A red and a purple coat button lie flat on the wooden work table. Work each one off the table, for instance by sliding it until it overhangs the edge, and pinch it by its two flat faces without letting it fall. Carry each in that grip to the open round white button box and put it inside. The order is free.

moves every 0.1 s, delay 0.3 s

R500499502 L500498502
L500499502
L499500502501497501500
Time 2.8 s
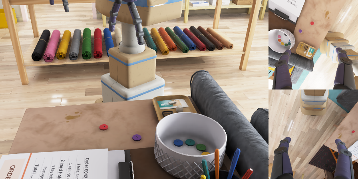C530 R430555511500600500559500419126t500426646i500574647e423476567 L496560437500600500441500580126t500575646i500426647e548473449

L498501502502493503500
L496502502503488504500
L495504502504483505500
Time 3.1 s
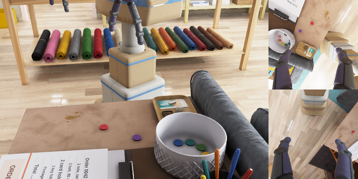C530 R430555511500600500559500419126t500426646i500574647e423476567 L496560437500600501440500580126t500575646i500426647e548473449

L493506502506479507500
L491507501509474508500
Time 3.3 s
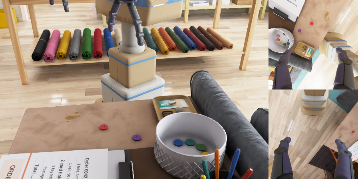C530 R430555511500600500559500419126t500426646i500574647e423476567 L496561437498600502437497578126t500575646i500426647e549474448

L489508501511469508500
L488508502514466508500
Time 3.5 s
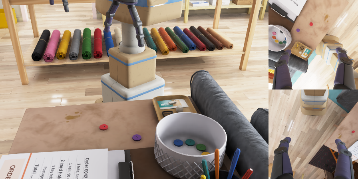C530 R430555511500600500559500419126t500426646i500574647e423476567 L495562438495600505428493569126t500575646i500426647e551476447

L487509501517462509500e519536487
L487509500520458508500e521540488
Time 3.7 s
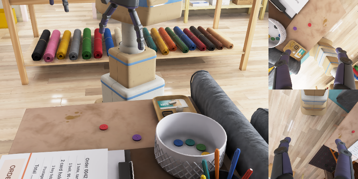C530 R430555511500600500559500419126t500426646i500574647e423476567 L492564438488599509417485554126t500575646i500426647e554480445

L487510499523455507500e521544490
L486509499527453506500
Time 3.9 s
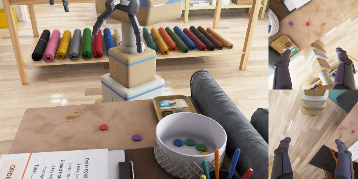C530 R430555511500600500559500419126t500426646i500574647e423476567 L490566438479597515408475530126t500575646i500426647e557485442

L486510497532451505500
L487510496535450504500
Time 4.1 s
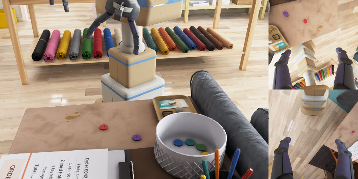C530 R430555511500600500559500419126t500426646i500574647e423476567 L486568438468593520405468497126t500575646i500426647e562494440

L489511495538451503500
L491512494542451503500
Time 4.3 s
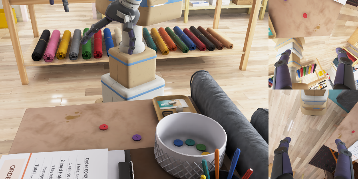C530 R430555511500600500559500419126t500426646i500574647e423476567 L483570437456586525414468460126t500575646i500426647e566503438

L492513492545453502500
L494513492547455502500e513548517
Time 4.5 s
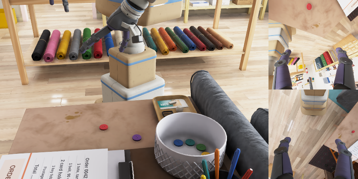C530 R430555511500600500559500419126t500426646i500574647e423476567 L480572436444578528436481425126t500575646i500426647e571513439

L496515492550457502500e512547521
L498517492552458502500e510547525
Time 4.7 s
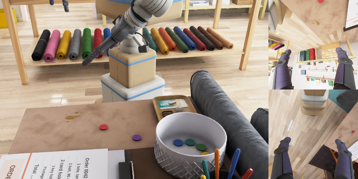C530 R430555511500600500559500419126t500426646i500574647e423476567 L477575434432568528468507405126t500575646i500426647e575526441

L500517492551462502500e506544526
L501518493551465503500e504541528
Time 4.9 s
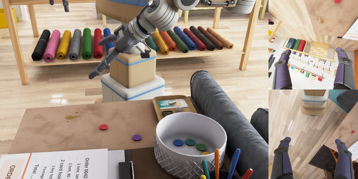C530 R430555511500600500559500419126t500426646i500574647e423476567 L475578432422558525499538408126t500575646i500426647e577536444

L502519495549469504500e501538529
L503520496548471505500e500534530
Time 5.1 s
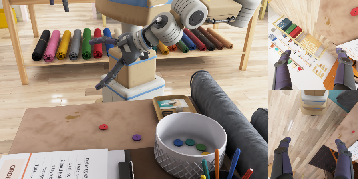C530 R430555511500600500559500419126t500426646i500574647e423476567 L475582430414548520523570433126t500575646i500426647e580546450

L504520497545474505500e498531530
L505520499543476506500e497528529
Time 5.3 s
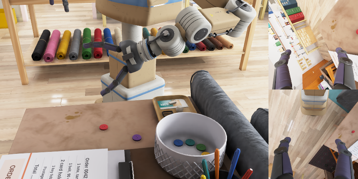C530 R430555511500600500559500419126t500426646i500574647e423477567 L475586428409539513534589472126t500575646i500426647e581555456

L504517500538479506500e496522526
L504516501534482506500
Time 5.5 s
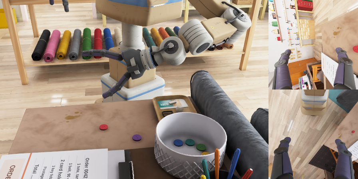C530 R430555511500600500559500419126t500426646i500574647e423476567 L475590426406533506533594511126t500575646i500426647e581562462

L504515501529485505500
L504512501524488504500
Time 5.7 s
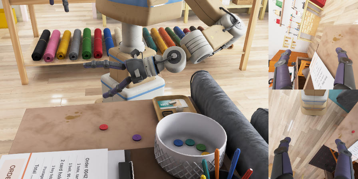C530 R430555511500600500559500419126t500426646i500574647e423477567 L476594426404528499524586546126t500575646i500426647e580568468

L503509502519491504500
L502506502513494503500e499505507
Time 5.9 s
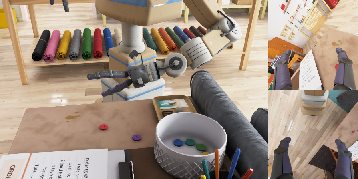C530 R430555511500600500559500419126t500426646i500574647e423476567 L477598425403524492512571569126t500575646i500426647e579573474

L501502502507496501500
hold
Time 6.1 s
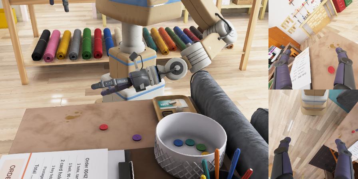C530 R430555511500600500559500419126t500426646i500574647e423476567 L478601425404523488503557582126t500575646i500426647e578576478

hold
L500499501
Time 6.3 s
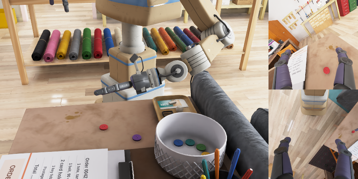C530 R430555511500600500559500419126t500426646i500574647e423477567 L478603425404522485498548588126t500575646i500426647e578577480

hold
L500499501501499500500t500489500i500511500
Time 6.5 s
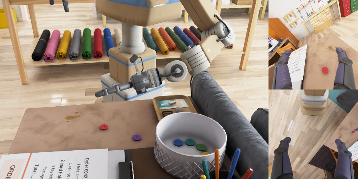C530 R430555511500600500559500419126t500426646i500574647e423477567 L478603425404523484496546589126t500575646i500426647e578577481

L500502501504495500500t500488500i500512500
L499505500506492500500t500489500i500511500
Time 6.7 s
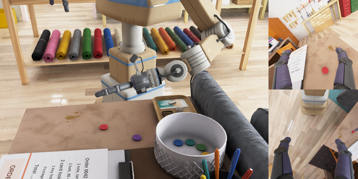C530 R430555511500600500559500419126t500426646i500574647e423477567 L478604425404523484496546589126t500575646i500426647e578577481

L499508499507489500500t500493500i500511500
L499511499508488500500t500494500i500511500
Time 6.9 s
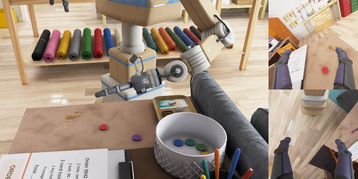C530 R430555511500600500559500419126t500426646i500574647e423477567 L478604425404523484496546589126t500571647i500429647e578577481

L499513499509487500500t500495500i500511500
L498513498508487500500t500494500i500511500
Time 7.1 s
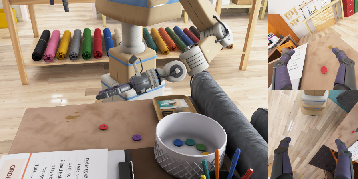C530 R430555511500600500559500419126t500426646i500574647e423477567 L478606425405524478489540591106t500561646i500439647e576580486

L498513498508488500500t500493500i500511500
L499513498509488500500t500492500i500511500
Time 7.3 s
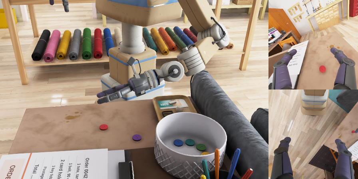C530 R430555511500600500559500419126t500426646i500574647e423477567 L478608424407525473483536592097t500558647i500445647e575581488

L499513498509487499500t500492500i500511500
L498513498508487499500t500492500i500512500
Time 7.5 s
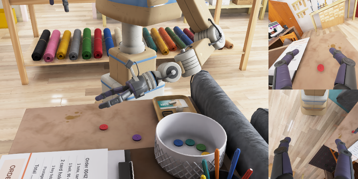C530 R430555511500600500559500419126t500426646i500574647e423477567 L477611423410527466474530592087t500555647i500451647e573583492

L498513498508487500500t500492500i500512500
L499513498509488500500t500493500i500512500
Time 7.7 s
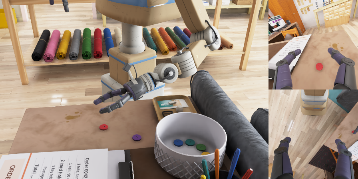C530 R430555511500600500559500419126t500426646i500574647e423477567 L477614422413529460466524591075t500550647i500458647e570585495

L499513497509488500500t500489500i500513500
L498512497508487499500t500488500i500513500
